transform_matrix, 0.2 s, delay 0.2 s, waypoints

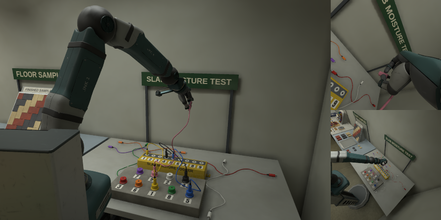R 586 -345 353, 15 -39 -91, 94 -23 25, 2, tips 20 33 109, 19 56 108, 6 45 63. Base. Camera -420 -315 597, 96 9 -25, 9 -100 0
matrix: 0.304 0.941 0.149 0.586 0.892 -0.226 -0.392 -0.345 -0.335 0.252 -0.908 0.353; gripper: 0.002; thumb: 0.020 0.033 0.109; index: 0.019 0.056 0.108; middle: 0.006 0.045 0.063
base: 0.000 0.000 0.000

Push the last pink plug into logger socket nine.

matrix: 0.119 0.990 0.075 0.599 0.827 -0.057 -0.560 -0.412 -0.550 0.129 -0.825 0.261; gripper: 0.000; thumb: 0.021 0.060 0.087; index: 0.024 0.032 0.089; middle: 0.006 0.044 0.063
